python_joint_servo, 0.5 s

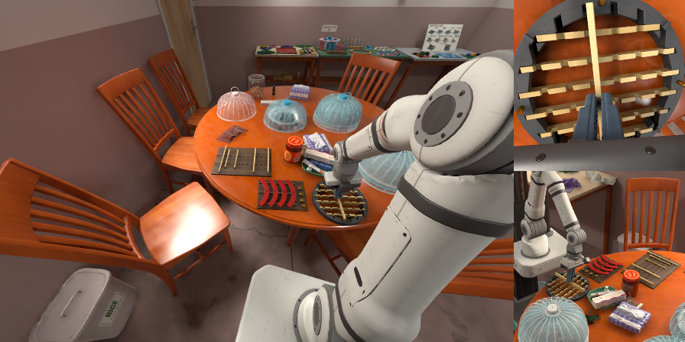R joints -2 12 127 -18 40 3, 460 -33 43, 4 -20 -98, 21 -96 20, 5. Torso joints 325. Camera 0 171 597, 66 18 -73, 26 -96 0
arm.servo_j([-0.028, 0.214, 2.220, -0.311, 0.698, 0.050])
arm.gripper.move(0.005)
torso.move(0.325)

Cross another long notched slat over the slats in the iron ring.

arm.servo_j([-0.031, 0.224, 2.226, -0.317, 0.683, 0.061])
arm.gripper.move(0.000)
